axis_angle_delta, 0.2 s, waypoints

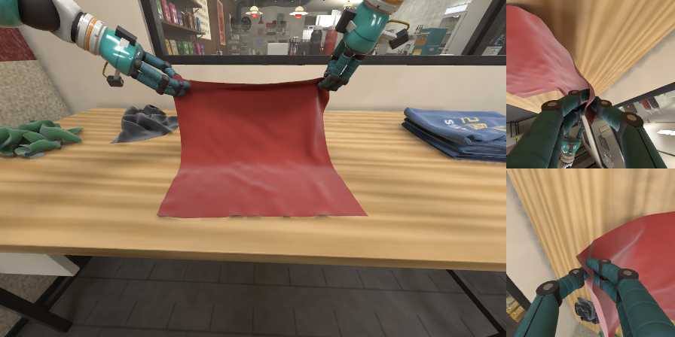R 648 -177 994, 49 18 -85, -87 12 -47, 0, tips 0 -7 146, 12 1 146, -12 3 147. L 651 176 989, 37 -73 -57, 91 17 38, 0, tips 0 6 146, 12 -5 148, -12 -5 148. Base. Head 0 35. Camera 197 0 1060, 82 0 -57, 0 -100 0

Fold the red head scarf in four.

right position: 0.1 0.0 -0.2; rotation: 0.01 -0.99 0.11 0.5; thumb: 0.0 0.9 -0.4; index: 0.0 -0.7 -0.3; middle: 0.0 -0.8 -0.4
left position: 0.1 0.0 -0.1; rotation: 0.65 -0.43 0.62 0.3; thumb: 0.0 -1.0 -0.4; index: 0.0 0.9 -0.4; middle: 0.0 1.0 -0.4
head: -0.1 -0.1
